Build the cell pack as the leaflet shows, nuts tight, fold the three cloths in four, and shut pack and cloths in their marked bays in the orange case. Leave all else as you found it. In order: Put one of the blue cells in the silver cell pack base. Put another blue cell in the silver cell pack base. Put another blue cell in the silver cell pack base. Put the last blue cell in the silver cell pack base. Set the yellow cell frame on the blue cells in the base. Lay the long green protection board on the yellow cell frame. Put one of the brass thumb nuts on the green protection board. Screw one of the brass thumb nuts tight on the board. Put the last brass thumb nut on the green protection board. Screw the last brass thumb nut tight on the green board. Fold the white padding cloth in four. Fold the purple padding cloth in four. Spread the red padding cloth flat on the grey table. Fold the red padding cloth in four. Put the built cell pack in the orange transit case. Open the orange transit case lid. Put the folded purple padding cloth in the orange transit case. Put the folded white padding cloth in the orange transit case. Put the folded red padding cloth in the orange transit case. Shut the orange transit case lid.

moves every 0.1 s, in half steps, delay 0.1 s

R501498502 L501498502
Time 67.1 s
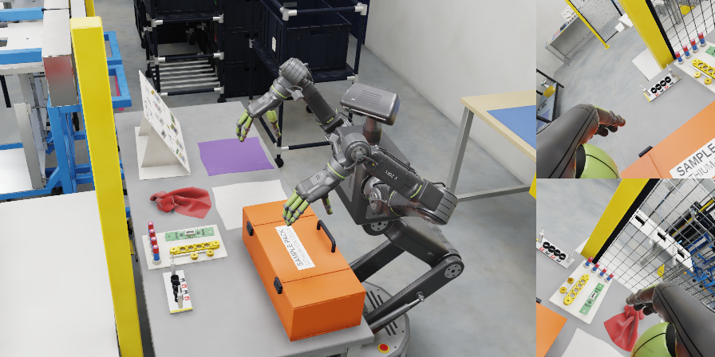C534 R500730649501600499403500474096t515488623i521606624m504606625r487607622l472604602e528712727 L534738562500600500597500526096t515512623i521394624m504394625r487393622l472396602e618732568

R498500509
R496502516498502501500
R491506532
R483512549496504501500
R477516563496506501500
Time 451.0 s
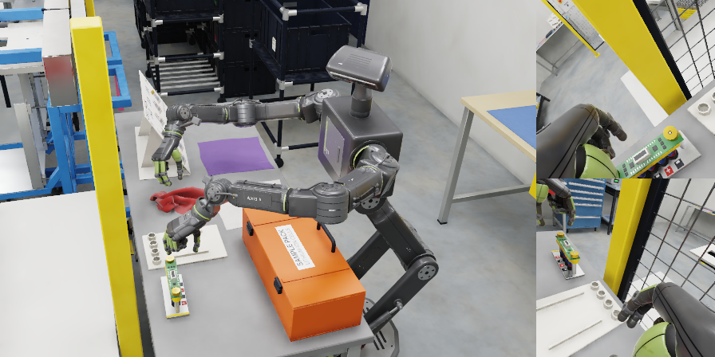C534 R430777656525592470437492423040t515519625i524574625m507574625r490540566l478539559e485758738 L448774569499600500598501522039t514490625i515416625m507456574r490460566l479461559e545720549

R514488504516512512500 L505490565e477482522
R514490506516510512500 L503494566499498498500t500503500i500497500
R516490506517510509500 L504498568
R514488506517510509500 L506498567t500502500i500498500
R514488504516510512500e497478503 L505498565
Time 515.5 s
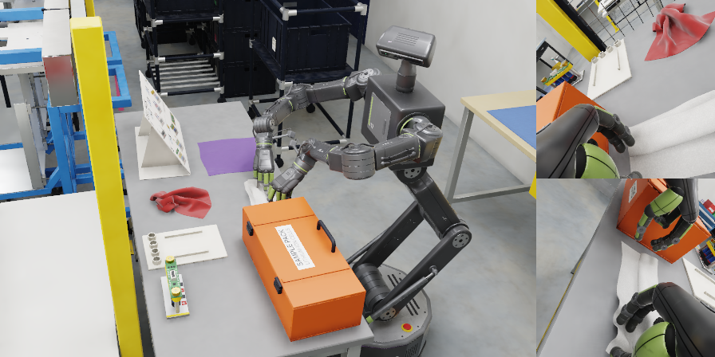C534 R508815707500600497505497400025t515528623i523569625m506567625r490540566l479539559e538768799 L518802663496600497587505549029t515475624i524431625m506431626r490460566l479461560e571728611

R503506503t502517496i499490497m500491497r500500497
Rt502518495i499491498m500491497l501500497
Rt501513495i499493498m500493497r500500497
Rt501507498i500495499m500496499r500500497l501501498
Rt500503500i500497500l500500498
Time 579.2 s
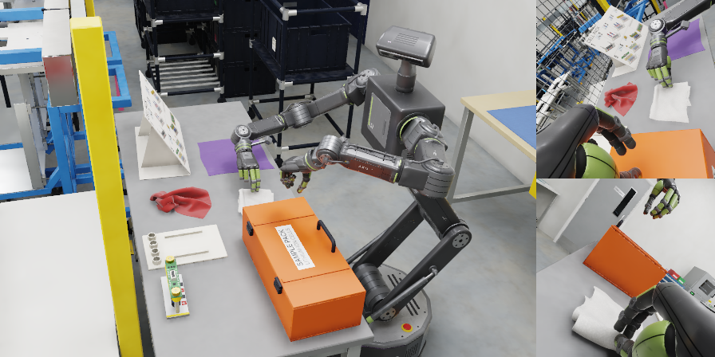C534 R496811694512587452520450416000t516543621i523558624m507557624r490543556l478542551e540781784 L528758624494600505576508435021t515471625i523435626m506435625r490460566l478461559e619722584

Rt499492502i500503500m499504500r500498508l501498504
R503496503t499489503i500505501m500506501r500499505l501498507
Rt499488502i501506501m500506501
Rt499494501i500502501m500503501r500500502
R501494504t500495500i500503500m500504500l500500502
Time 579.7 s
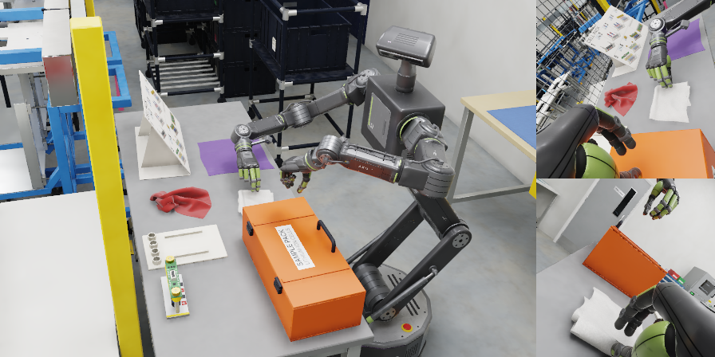C534 R496810694512587452520450416016t515532624i524563625m506562625r490541562l479539558e540781784 L528758624494600505576508435021t515471625i523435626m506435625r490460566l478461559e619722584

R500490506t500499500i500501500m500501500r500500502
R500486508t500495500i500505500m500505500r500500502
R499484511t500499500i500502500m500501500
R498480513502500501500t500494500i500505500m500505500r500499501
R498474515509502502500t500499500i500501500m500501500
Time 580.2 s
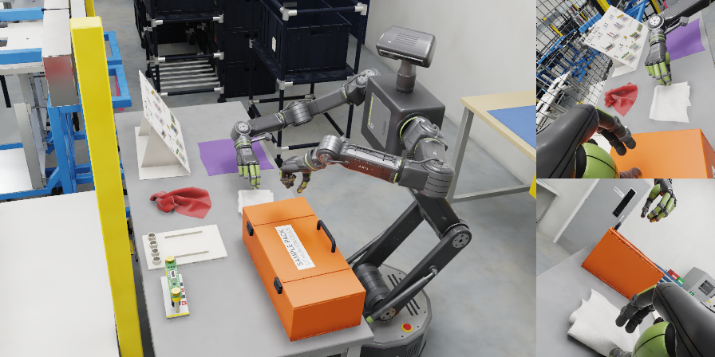C534 R495807696511587452520450416024t515528624i524566626m506566625r490541566l478539559e540780785 L528758624494600505576508435021t515471625i523435626m506435625r490460566l478461559e619722584

R499470519513504502500t500495500i500505500m500505500
R498466521514504504500t500499500i500501500m500501500
R498466521516504504500t500495500i500505500m500505500
R498466521516504504500t500499500i500501500m500501500
R498466521516504504500t500495500i500504500m500504500
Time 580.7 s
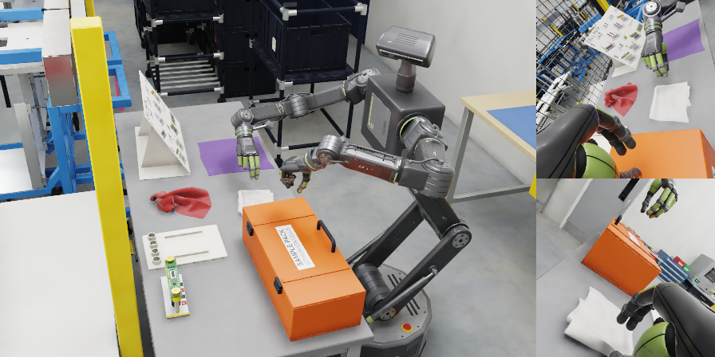C534 R494799701507593463518463409034t515523624i524571626m506572625r490540566l479539559e537774790 L528758624494600505576508435021t515471625i523435626m506435625r490460566l478461559e619722584

R498466521516504504500t500499500i500501500m500501500
R498466521515508502500t500496500i500504500m500503500
R499466519515512502500t500499500i500501500m500501500e490466516
R499466519515514502500t500497500i500503500m500503500e493466517
R498466520513518500500t501499500i500501500m500501500e494470516
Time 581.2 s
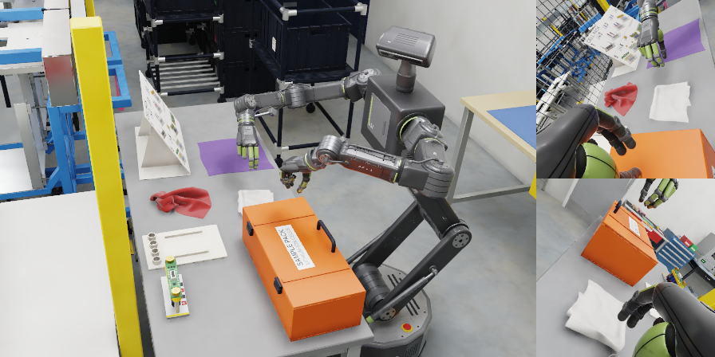C534 R493790707503597477512477403040t514519624i524575626m506575625r490540566l479539559e535766794 L528758624494600505576508435021t515471625i523435626m506435625r490460566l478461559e619722584

R497466518513520500500t501497500i500502500m500502500
R497464518513520500500t500499500
R497466518511518501500t500498500i500502500m500502500
R499472517511516501500
R499480511508510500500
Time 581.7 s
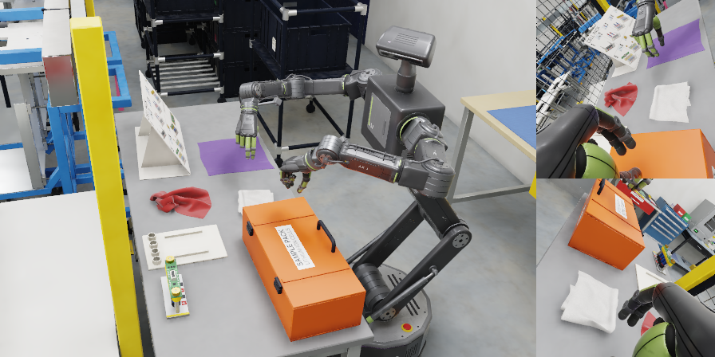C534 R491782712499599489494489401045t515517624i524577626m506577625r490540566l479539559e534758799 L528758624494600505576508435021t515471625i523435626m506435625r490460566l478461559e619722584

R500490506
hold
hold
R502500499t500501500i500498500m500499500
R505508488500496500500t500504500m500498500
R507518475502492501500t501510499i500495499m500495499r500500498l500500498
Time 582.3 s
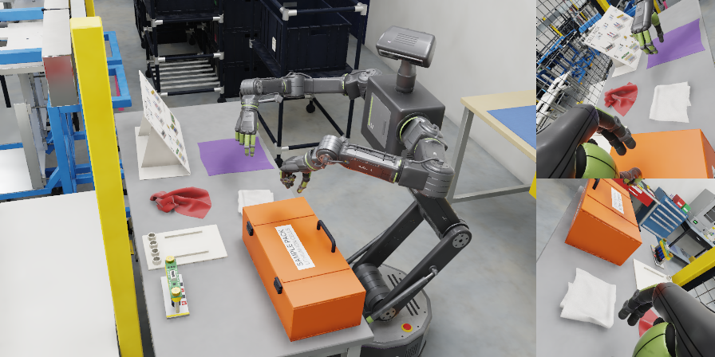C534 R491780713499600492491492401046t515516624i524578626m506578625r490540566l479539559e533756799 L528758624494600505576508435021t515471625i523435626m506435625r490460566l478461559e619722584

R508524464502488501500t500503500i500498500m500498500r499500500l501500500
R509528460504486501500t500508499i500495499m500495499r500500498l501500499
R510532457504486501500t499500500i500499500m500499500r500500501l500500501
R510530457502486501500t500507499i500496499m500496499r500501499l500500499
R510532457502484501500t500501501i500497501m500496501r500500502l500500501
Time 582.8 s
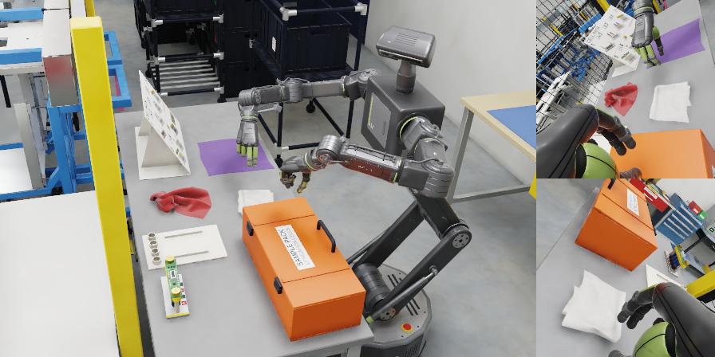C534 R493788703500600495502495400032t515525624i524572625m506572625r490540565l479539558e531759790 L528758624494600505576508435021t515471625i523435626m506435625r490460566l478461559e619722584

R511532459504484501500r500500501
R511530459504486501500t500501501i500497501m500496501
R510530457502486501500t500503500i500494500m500495500
R511532459502486501500t500504500i500494500m500494500
R509532462502488501500t500505499i500497499m500497499
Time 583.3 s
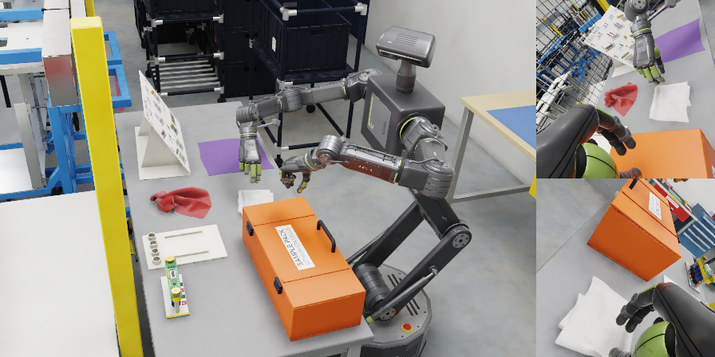C534 R495797690500600498517498401024t515528624i524567626m506567626r490540566l479539559e529762776 L528758624494600505576508435021t515471625i523435626m506435625r490460566l478461559e619722584

R508540470502492499500t501512497i499494498m500495498r500500498l500500498
R507546481500496500500t500502499i500497499m500498499r500501500l501500500
R505542488t501508498i499494499m500495499r500500498l500500499e503512482
R504532493t499494502i500503501m500502501r500500501l500500501
R501518498t500504500i500499500m500498500r500500499l500500499
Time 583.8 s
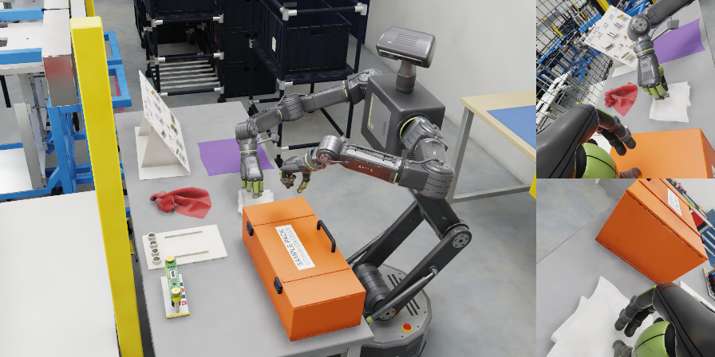C534 R497809683500600500523500403009t516536623i523560624m506560624r490541565l479539559e530765768 L528758624494600505576508435021t515471625i523435626m506435625r490460566l478461559e619722584

R502506501500500500500t499495502i501503501m500503501r500500501l500500501
Rr500500501
hold
hold
R501500502t500499500
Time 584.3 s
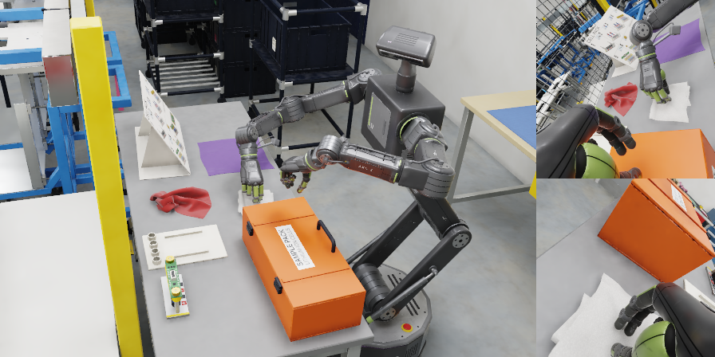C534 R497811682500600500523500403014t515532625i524562625m506562625r490540566l478539559e530766767 L528758624494600505576508435021t515471625i523435626m506435625r490460566l478461559e619722584

R501504502
R501506502
R501508504
R501508504
R501506504
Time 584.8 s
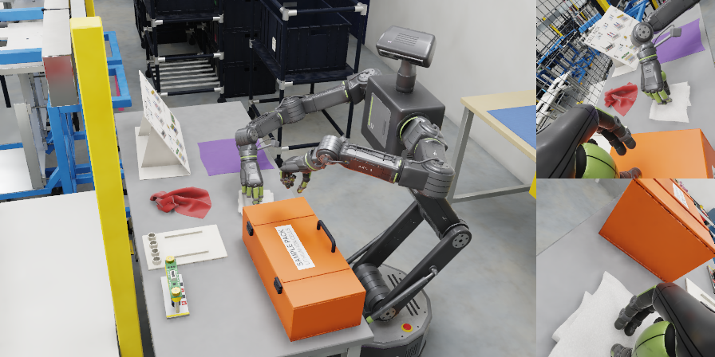C534 R497813682500600500523500403015t515532624i524562625m506562625r490540566l478539559e530767767 L528758624494600505576508435021t515471625i523435626m506435625r490460566l478461559e619722584

R502502501
hold
hold
hold
R500498506
R500498513
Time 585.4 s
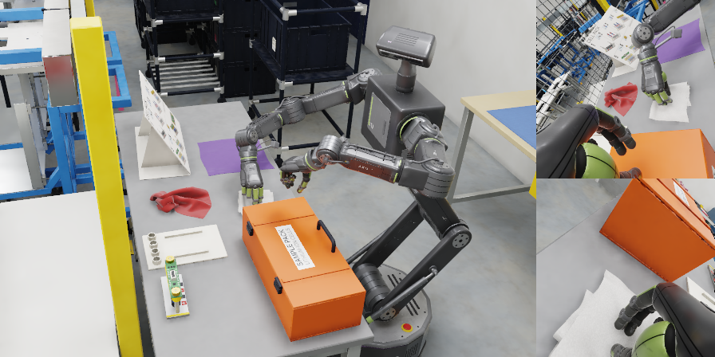C534 R497814682500600500523500403015t515532624i524562625m506562625r490540566l478539559e531767767 L528758624494600505576508435021t515471625i523435626m506435625r490460566l478461559e619722584

R498498515
R498498515
R498498515
R498498515
R498498515
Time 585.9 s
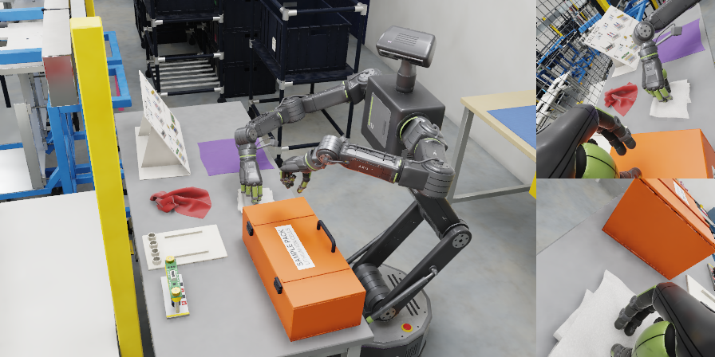C534 R496814686500600500523500403015t515532624i524562625m506562625r490540566l478539559e531768769 L528758624494600505576508435021t515471625i523435626m506435625r490460566l478461559e619722584

R498498513
hold
R502498506
hold
hold
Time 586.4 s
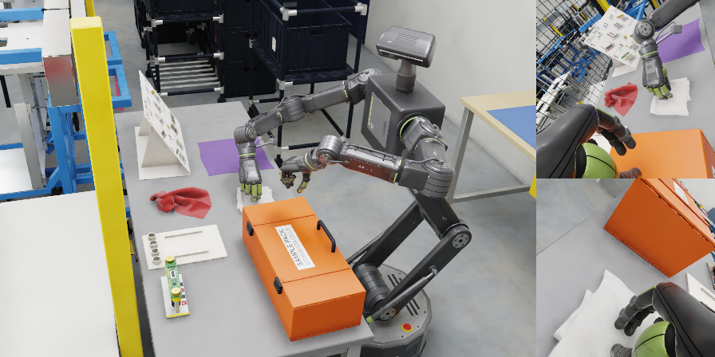C534 R496814688500600500523500403015t515532624i524562625m506562625r490540566l478539559e531768771 L528758624494600505576508435021t515471625i523435626m506435625r490460566l478461559e619722584

R501488502
R501478502500498500500
R502470501
R502470501t500498500i500502500m500502500
R500474508
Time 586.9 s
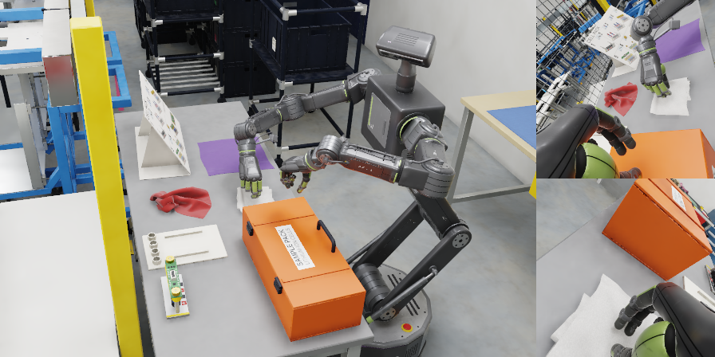C534 R496810687500600500524500403015t515532624i524562625m506562625r490540566l478539559e530766771 L528758624494600505576508435021t515471625i523435626m506435625r490460566l478461559e619722584

R500482513t500495500i500505500m500504500
R499492517
R498496520t500495500i500505500m500505500
R498496520t500496500i500504500m500504500
R498496520t500495500i500505500m500505500
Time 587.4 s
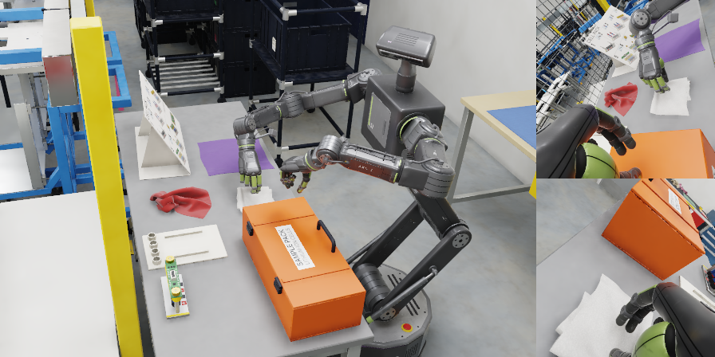C534 R495807691500600500524500403027t515526624i524568625m506568625r490540566l478539559e530765774 L528758624494600505576508435021t515471625i523435626m506435625r490460566l478461559e619722584

R498496520t500495500i500504500m500504500
R499496519t500495500i500505500m500505500
R499496517
R498496515
hold
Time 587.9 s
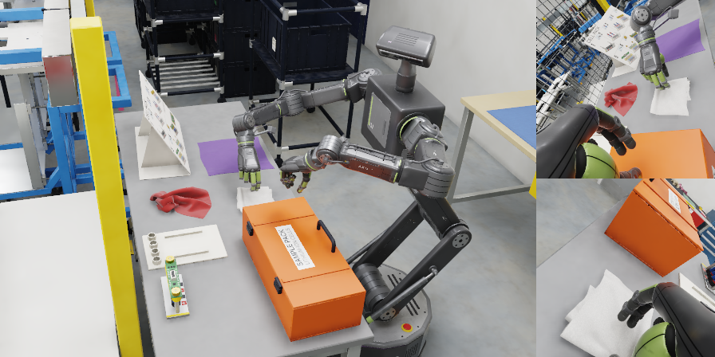C534 R494806695500600500524500403040t514519624i524575625m506575625r490540566l478539559e530765777 L528758624494600505576508435021t515471625i523435626m506435625r490460566l478461559e619722584

R502498506
hold
hold
R501504502i500499500
R501510502t501501500m500499500
R501514504
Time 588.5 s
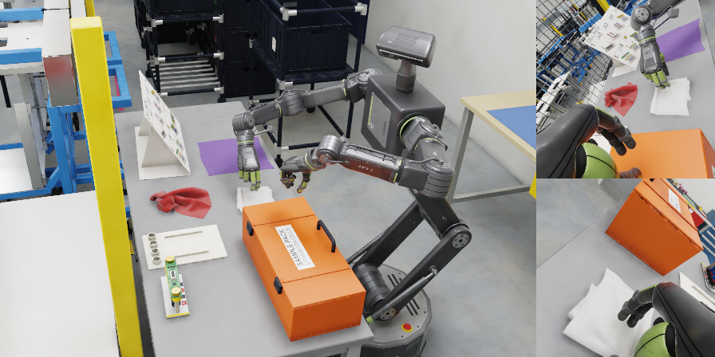C534 R494807696500600500524500403041t514519624i524575625m506575625r490540566l478539559e530765778 L528758624494600505576508435021t515471625i523435626m506435625r490460566l478461559e619722584

R499516504m500500501
R499518504i500499500m500499500
R501518504
R501516504
R501512502
